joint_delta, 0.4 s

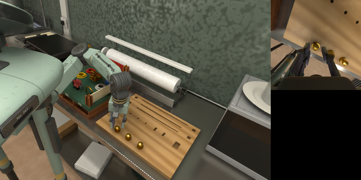R joints 10 110 70 123 -117 -94 -141, 305 -354 71, 0 0 -100, 4 -100 0, 36. Torso joints 617. Base. Camera -261 -468 704, 80 7 -59, 17 -98 11

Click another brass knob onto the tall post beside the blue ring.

R500487523515523515494495 B500500500
